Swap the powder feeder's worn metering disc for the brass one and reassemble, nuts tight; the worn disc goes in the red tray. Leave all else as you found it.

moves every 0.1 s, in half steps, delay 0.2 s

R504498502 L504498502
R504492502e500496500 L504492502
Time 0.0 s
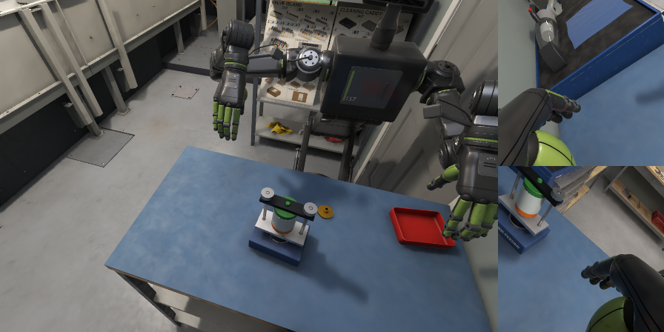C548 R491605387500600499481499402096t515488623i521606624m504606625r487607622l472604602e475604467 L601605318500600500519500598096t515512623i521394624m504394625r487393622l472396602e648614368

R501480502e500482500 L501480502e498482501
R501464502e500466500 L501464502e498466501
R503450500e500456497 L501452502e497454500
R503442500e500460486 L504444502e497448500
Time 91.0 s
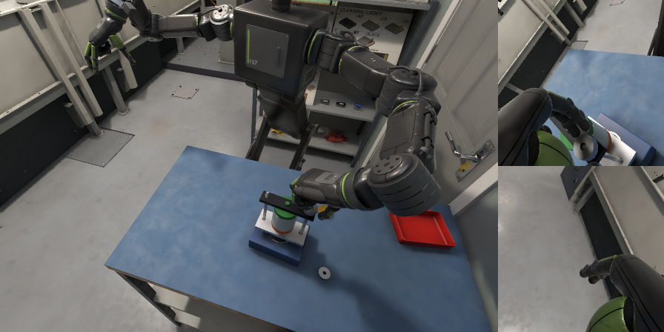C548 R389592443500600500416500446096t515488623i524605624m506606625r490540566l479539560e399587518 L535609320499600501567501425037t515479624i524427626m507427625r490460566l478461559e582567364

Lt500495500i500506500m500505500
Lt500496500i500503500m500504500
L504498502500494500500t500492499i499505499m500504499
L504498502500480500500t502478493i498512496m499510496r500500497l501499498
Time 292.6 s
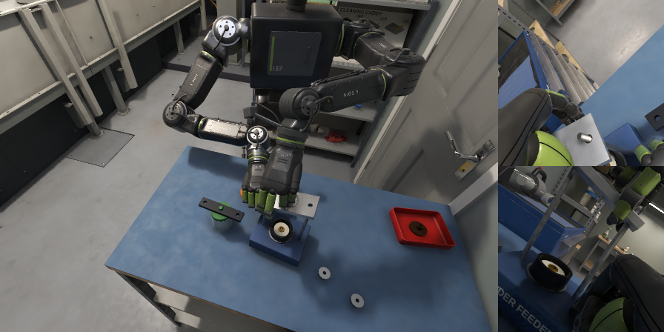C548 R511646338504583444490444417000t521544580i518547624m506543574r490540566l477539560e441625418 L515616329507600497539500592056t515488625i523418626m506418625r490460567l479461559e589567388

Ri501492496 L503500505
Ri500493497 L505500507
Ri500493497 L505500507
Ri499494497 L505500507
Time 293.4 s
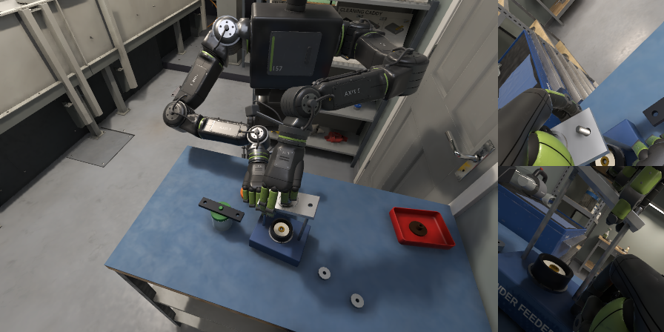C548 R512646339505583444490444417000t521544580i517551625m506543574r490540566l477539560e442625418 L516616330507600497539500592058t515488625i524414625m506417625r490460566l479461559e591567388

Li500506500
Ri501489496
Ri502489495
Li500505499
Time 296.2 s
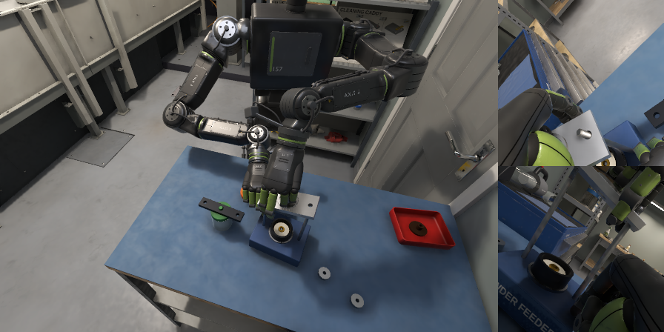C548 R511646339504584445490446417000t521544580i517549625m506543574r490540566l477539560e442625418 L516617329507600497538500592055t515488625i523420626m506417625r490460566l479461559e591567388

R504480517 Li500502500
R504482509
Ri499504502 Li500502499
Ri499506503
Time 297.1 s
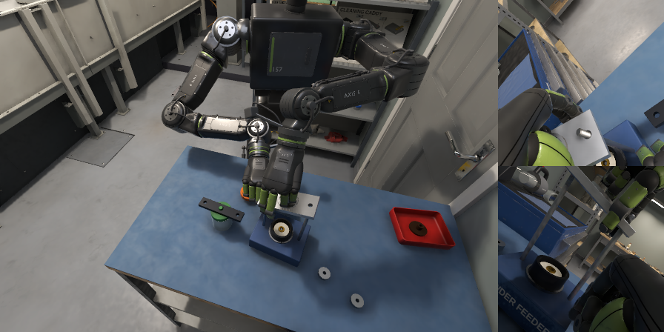C548 R511643341504585447491447416000t521544580i518545624m506543574r490540566l477539560e441624418 L516617329508600497538500592055t515488625i523419625m506417625r490460566l479461559e591567388

Ri500502501
hold
hold
Li501501500
hold
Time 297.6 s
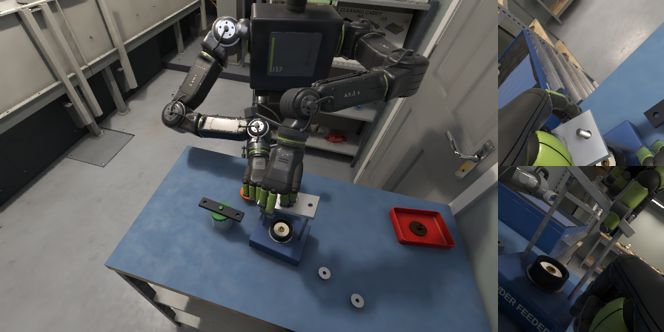C548 R511643341504585447491447416000t521544580i517548625m506543574r490540566l477539560e441624418 L515617329507600497538500592056t515488625i524418625m506417625r490460566l479461559e591567388

hold
hold
hold
hold
Li499501500
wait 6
R500502497 L503498500501500504500t500495499i500500501m500506500
R500506493 L503500498500500507500t500489499i501500500m500512500
R500506490 L505500497501500509500t500488500m500512500
R500506490 L503500498501500509500t500497500i500502500m500501500
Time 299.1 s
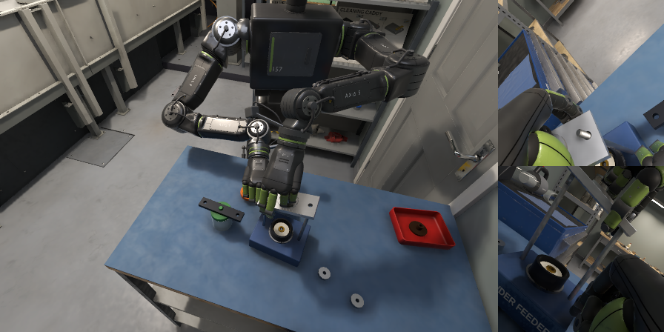C548 R511644341504585447491447416000t521544580i517548625m506543574r490540566l477539560e441624418 L515617329505600497538500592052t515486624i523418626m506420625r490460566l479461559e591567388

R500504493 L502500496t501482497i499510499m500504498r500500498l500500499
Lt503463488i498520497m500512495r500500497l500500497
Lt505450478i498525494m499520491
L503500498m499516493r500500497
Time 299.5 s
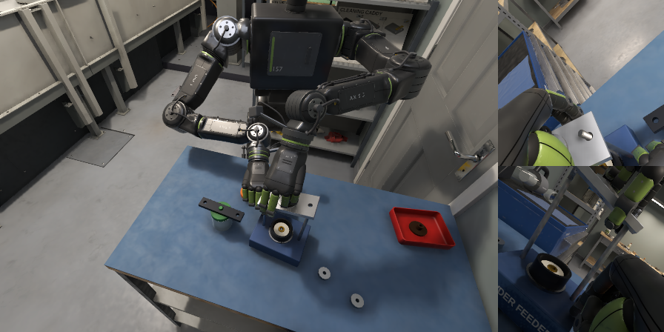C548 R511645339504585447491447416000t521544580i517548625m506543574r490540566l477539560e441624418 L515617329501600498539502592043t515482624i524422625m506428624r490460565l479461559e593569388

Lt506448476i498526493m499517494r500500497l501499498
R501498502 Lt506450477l501499498
R501500502 Lr500500497l501499498
R501506502 Ll500500498
R501512502
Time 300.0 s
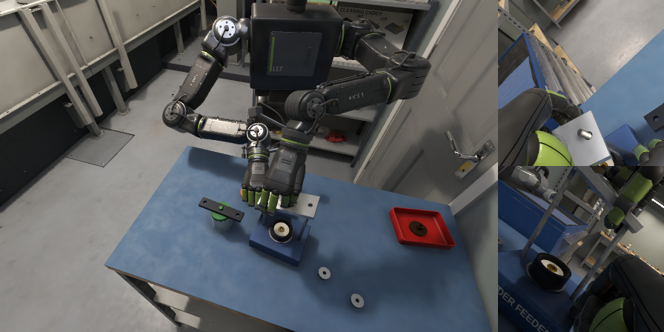C548 R511645339504585447491447416000t521544580i517548625m506543574r490540566l477539560e441624418 L515617329502600497539502592038t515481624i524424625m505433623r490459563l479460556e593568388

R501514502 Lr500500497l500500498
R501518502i500499500
R501522502
R500528500i500498499 Lr500500497l500499498
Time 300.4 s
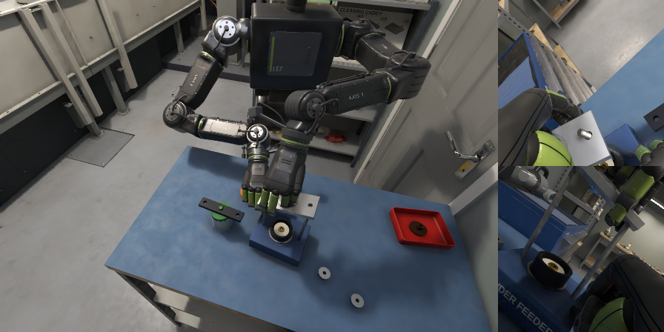C548 R511646339504584446490447416000t521544580i517549625m506543574r490540566l477539560e442625418 L515617329503600497539502592038t516481624i524424625m505433623r490458562l479460554e593569388

R500532500
R500532500 Lt505451477r500499497
R500532500i500498499
hold
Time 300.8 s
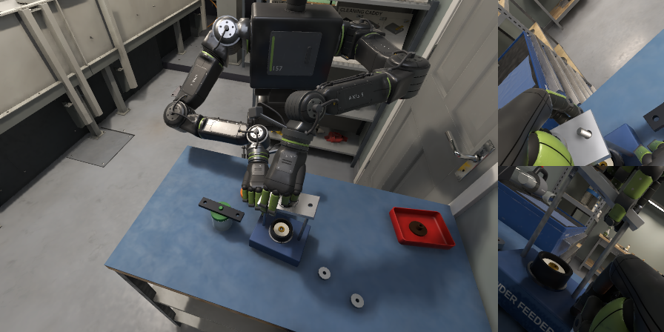C548 R511646339504583445490445417000t521544580i517549625m506543574r490540566l477539560e442625419 L516617329502600497539502592036t516479624i524423625m505433623r490459558l478459551e593569388

hold
Ri500498499
R500534500 L498490494506500501500
R500538500 L498490494510498498500
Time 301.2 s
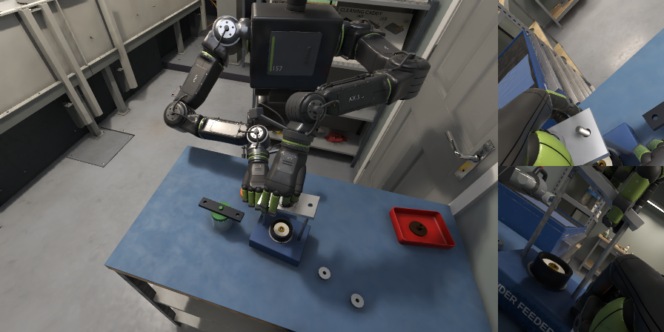C548 R511646339504583445490445417000t521544580i517549625m506543574r490540566l477539560e442626419 L516618329501600497538502592033t515477623i524425624m505433623r490458556l478459551e593569388

L498490494514496495500
L497490492515496494500
L497490492514498495500
R500540500 L498490494510498498500
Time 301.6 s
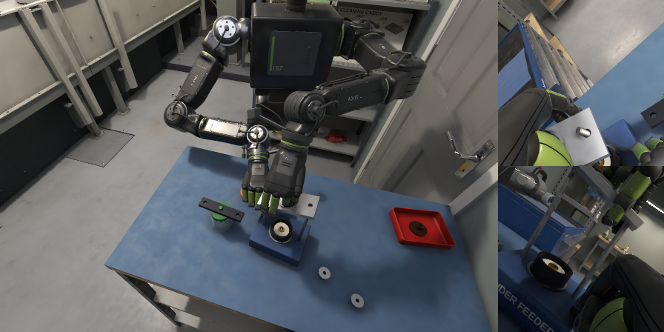C548 R511646339504583444490445417000t521544580i517549625m506543574r490540566l477539560e442626419 L516618329504600503536496593033t514477623i524425624m505434622r490458556l478459551e591569388

Lm500513496r499498500l500499500
hold
Lt506454479i497522495m500512496
L498490494510500500500t506455480
L497490492515498497500
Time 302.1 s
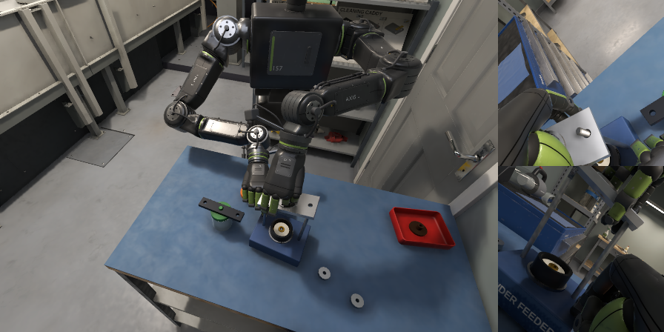C548 R511646339504583444490445417000t521544580i517549625m506543574r490540566l477539560e442626419 L516618330506600506536492593033t514478623i524426624m505434622r490457555l478458551e588569388

L497490492517496496500t506457481i497521495m500511496
L497490492518496495500i498521496m500510497
L499490491517498496500t506457482i498520496
Lt507457482
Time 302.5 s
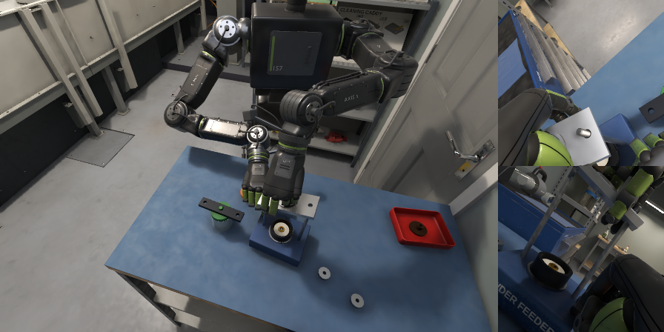C548 R511646339504583444490445417000t521544580i517549625m506543574r490540566l477539560e442626419 L516618330508599512534486593033t514478623i523426624m506435622r490457554l478458551e584569388

hold
hold
Ri500498499 L497492492497502502500t503477494i499510499m500504499r500500501
R500538500i500499499 L495492493491504504500t499500500i500501500m500501500r500500499
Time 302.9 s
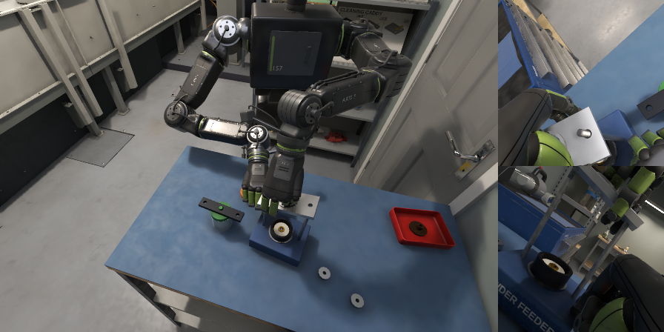C548 R511646339504583444490445417000t521544580i517549625m506543574r490540566l477539560e442626419 L516617330510598516533482593033t514478624i524425624m506435622r490457554l478458551e582569388

R501528504i500499499 L497490495488506504500t500502500i500498500m500498500r500500499
R500518507i500499499 L497490495484506502500t500503500i500496500m500496500r500499500
R501506509i500499499 L496490498482506503500t501508500i500491501m500489501r500500503l500501501
R504496512i500499499 L500494503484506502500i500491501m500488502r500502507l501503503e520490501
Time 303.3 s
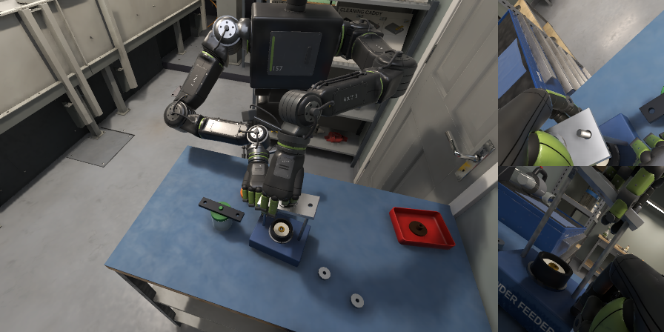C548 R511646339504583445490445417000t521544580i517550625m506543574r490540566l477539560e442626419 L516617329508599509535489593039t513482624i524424624m506434623r490458553l478458551e586569388

R503486515i500499499 L502494503490502500500t502502500i500497501r500502506l500501504
R503478515 Li500503500r500501508l501502506
R501480509i500501500 Lt501498500m501498501
Ri500501500 Lt500497500r500500504l501501504
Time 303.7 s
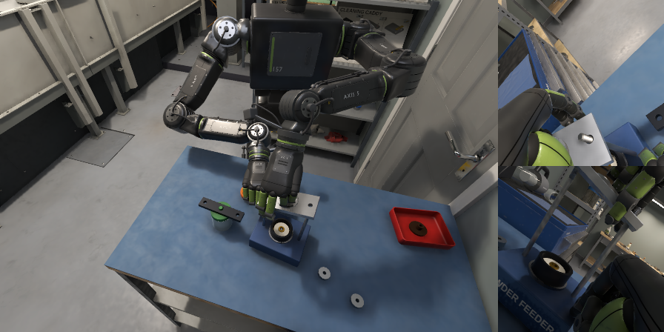C548 R511645341504585447491447416000t521544580i517547624m506543574r490540566l477539560e442625419 L515617328508600497538500592056t514490624i524415625m506422624r490459559l478460553e590567388

Ri500501500 Lr500500502
Ri500501500 Lr500500502l500500502
Ri500501500 Lt500498500
Ri499503501
L503498505
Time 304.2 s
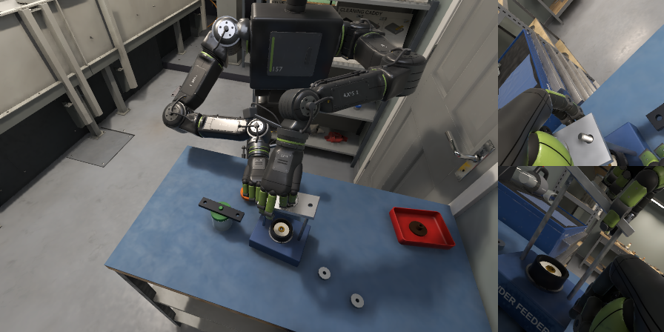C548 R511643342504585447490447416000t521543580i518545623m506543574r490540566l477539560e441625418 L515616328508600497538499592054t515488624i524419625m507420625r490459566l478461559e589567388

Ri499504501 Lt500497500
Ri500502501 L503496505t500498500
L502496503t500499500
hold
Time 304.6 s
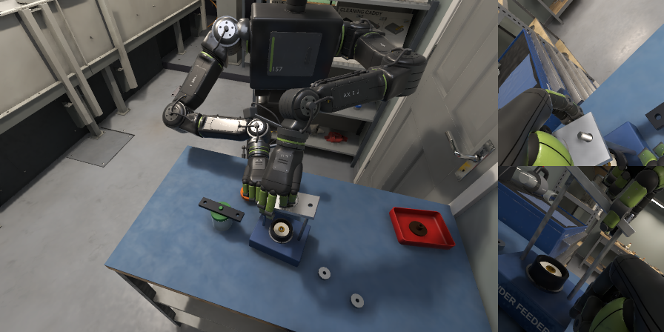C548 R511643342504585447491447416000t521544580i518546624m506543574r490540566l477539560e441625418 L515616329508600497538499592052t515487624i524419625m507420625r490459566l478461560e590567388

hold
L501498502t500501500
L500498500
L500498500
L500498500t500499500
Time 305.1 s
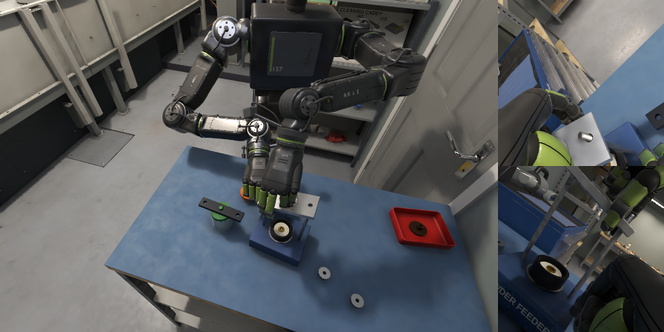C548 R511643342504585447491447416000t521544580i518548625m506543574r490540566l477539560e441625418 L515616329508600497538499592053t515488624i524419625m507420625r490459566l478461560e590566388

L502498503
L505498507
L506498508t500498500
L506498508
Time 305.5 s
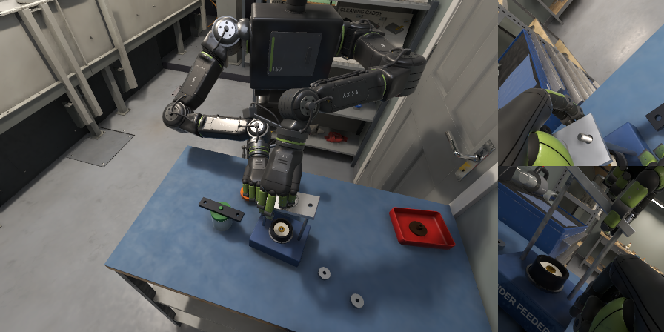C548 R511643342504585447491447416000t521544580i518548625m506543574r490540566l477539560e441625418 L515616329508600497538499592054t515488624i524419625m507420625r490459566l478461560e589567388

L504498502
L502496499
L499496498
L500498497
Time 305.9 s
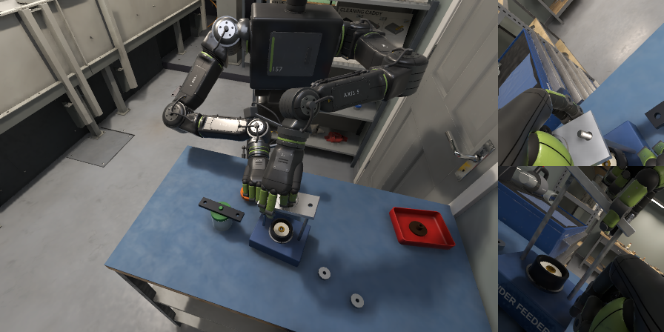C548 R511643342504585447491447416000t521544580i518548625m506543574r490540566l477539560e441625418 L515616329508600497538499592052t515487624i524419625m507420625r490459566l478461560e590566388

L501498502
L503498505
L505498507
L505498507
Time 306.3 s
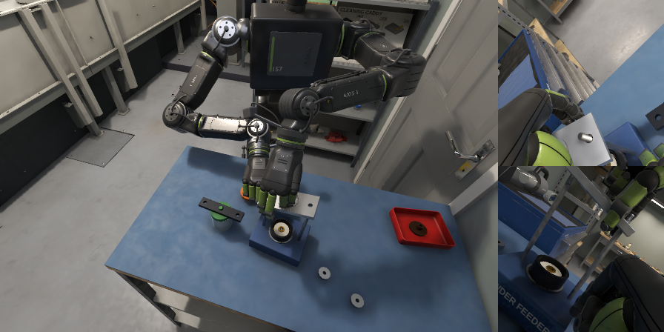C548 R511643342504585447491447416000t521544580i518548625m506543574r490540566l477539560e441625418 L515616329508600497538499592053t515487624i524419625m507420625r490459566l478461560e590567388

hold
L500496500
L500498497
L500498497
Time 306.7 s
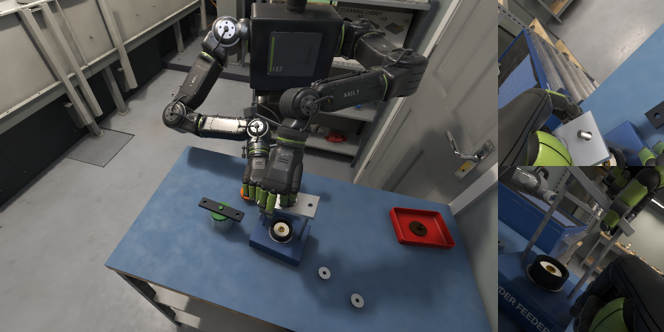C548 R511643342504585447491447416000t521544580i518548625m506543574r490540566l477539560e441625418 L515616329508600497538499592052t515487624i524419625m507420625r490459566l478461560e590567388

L501498502
L502498506
L505498507t501499500
L506498508
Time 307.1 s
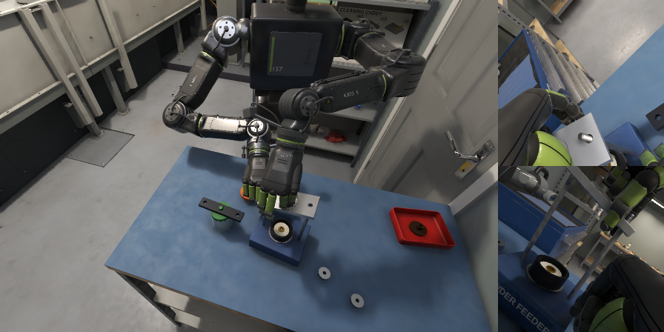C548 R511643342504585447491447416000t521544580i518548625m506543574r490540566l477539560e441625418 L515616329508600497538499592053t514487624i524419625m507420625r490459566l478461560e590567388

L503496505
L502496499
hold
L501498502
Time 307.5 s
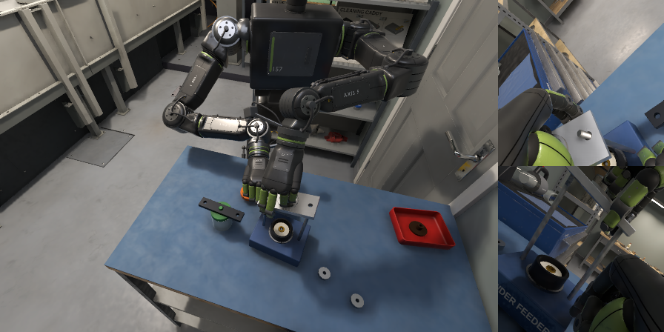C548 R511643342504585447491447416000t521544580i518548625m506543574r490540566l477539560e441625418 L515616329508600497538499592053t515487624i524419625m507420625r490459566l478461560e590567388

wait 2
L501498502
L500498500
L502498499
hold
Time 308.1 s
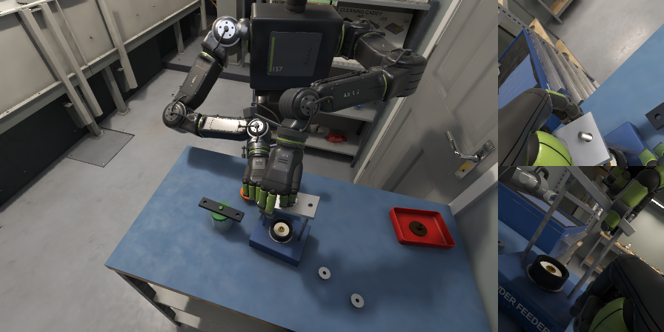C548 R511643342504585447491447416000t521544580i518548625m506543574r490540566l477539560e441625418 L515616329508600497538499592052t515487624i524419625m507420625r490459566l478461560e590567388

L502498503t500499500
L503498505t499499500
L505498507
L505496507
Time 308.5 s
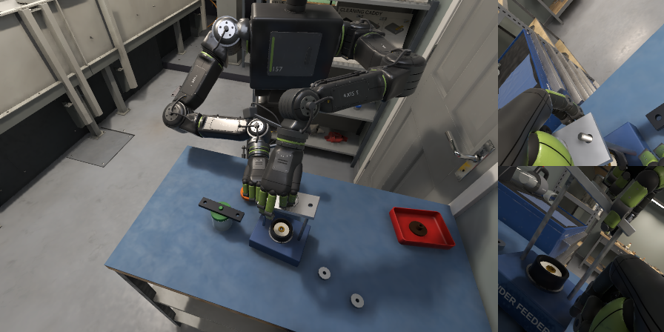C548 R511643342504585447491447416000t521544580i518548625m506543574r490540566l477539560e441625418 L515616329508600497538499592053t515488624i524419625m507420625r490459566l478461560e590567388

hold
L500498500
L500498497
L500498497
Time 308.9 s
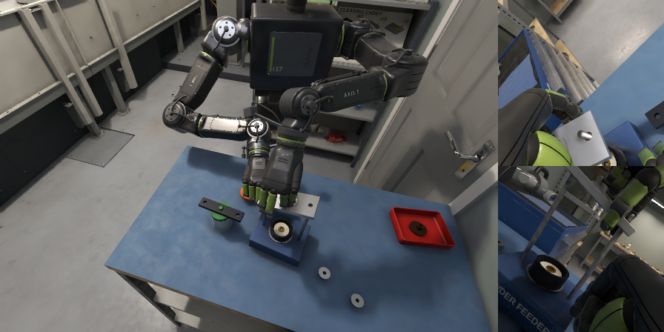C548 R511643342504585447491447416000t521544580i518548625m506543574r490540566l477539560e441625418 L515616329508600497538499592053t515487624i524419625m507420625r490459566l478461560e590567388

L501498502
L502498506t501499500
L506498508
hold
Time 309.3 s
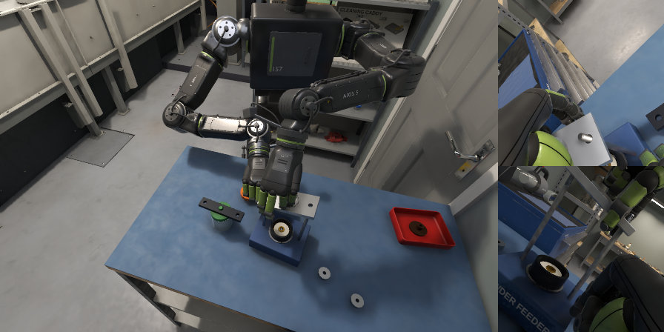C548 R511643342504585447491447416000t521544580i518548625m506543574r490540566l477539560e441625418 L515616328508600497538499592053t514488624i524419625m507420625r490459566l478461560e589567388

hold
L500496500
L499496498
L499498498
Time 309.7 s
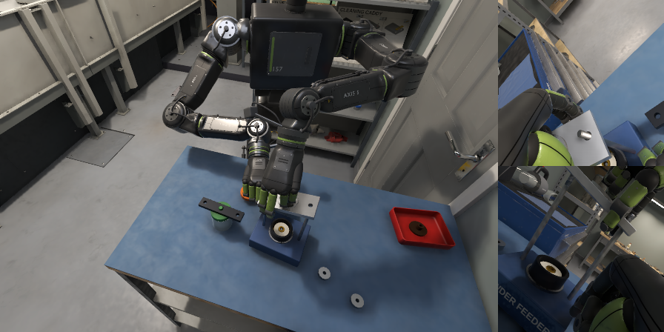C548 R511643342504585447491447416000t521544580i518548625m506543574r490540566l477539560e441625418 L515616329508600497538499592053t515487624i524419625m507420625r490459566l478461560e590567388

L501498502
L503498505t500499500
L505498507
L505498507
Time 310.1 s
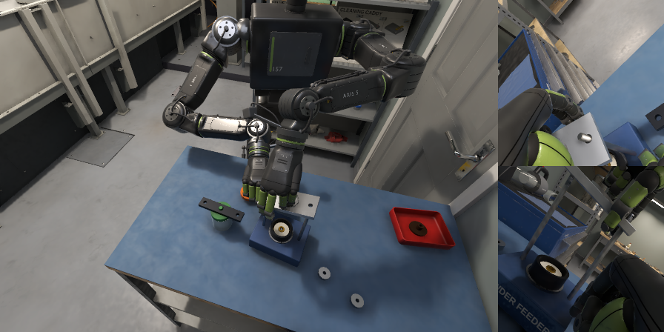C548 R511643342504585447491447416000t521544580i518548625m506543574r490540566l477539560e441625418 L515616329508600497538499592053t515487624i524419625m507420625r490459566l478461560e590567388

hold
L502496499
L500496497
L499498498
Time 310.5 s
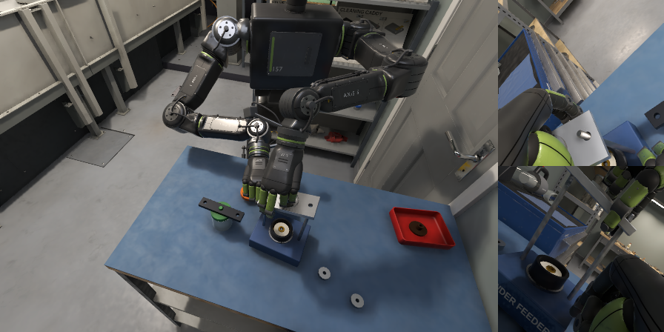C548 R511643342504585447491447416000t521544580i518548625m506543574r490540566l477539560e441625418 L515616329508600497538499592052t515487624i524419625m507420625r490459566l478461560e590567388

L501498502
L503498505
L505498507
L506498508
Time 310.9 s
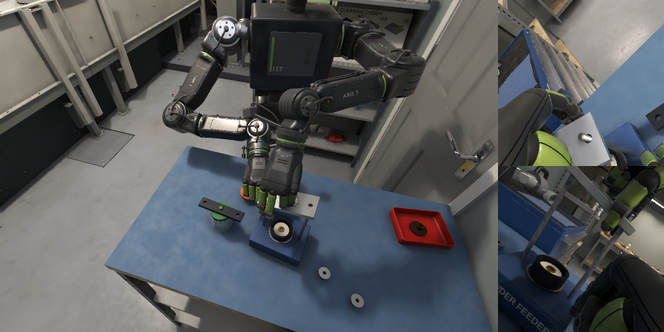C548 R511643342504585447491447416000t521544580i518548625m506543574r490540566l477539560e441625418 L515616328508600497538499592053t515487624i524419625m507420625r490459566l478461560e590567388

L503498505
L502498499
L498498497
hold
